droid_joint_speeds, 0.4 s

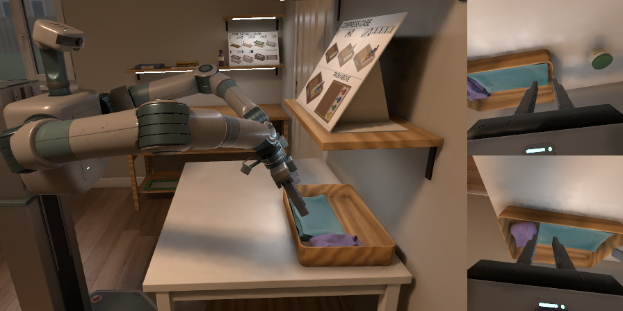R joints 104 24 -115 87 -104 59 -111, 792 -133 109, 48 1 -88, 0 100 1, 39. L joints 105 19 -118 86 73 -56 76, 806 98 109, 54 1 -84, -1 100 1, 39. Torso joints 634. Base. Camera 626 -1026 594, -4 94 -33, 100 3 -3

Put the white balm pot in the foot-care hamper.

[0.17, 0.29, 0.00, 0.62, 0.04, 0.18, 0.23, 0.70, 0.03, 0.56, -0.14, 0.53, -0.67, 0.10, 0.30, 0.37, 0.002, 0.000, 0.000, 0.000]
